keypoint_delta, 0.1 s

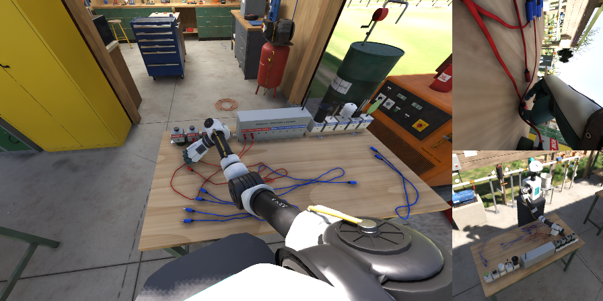R -187 621 492, -64 69 34, -46 0 -89, 10, tips 14 29 124, 16 64 125, 6 44 75, -10 40 66, -21 39 60. Base. Head -22 48. Camera 635, 0 75 66, 100 0 0

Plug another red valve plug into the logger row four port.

R500502500500500500500500500t501500500i500501500m500500500r500500500l500500500 B500500500
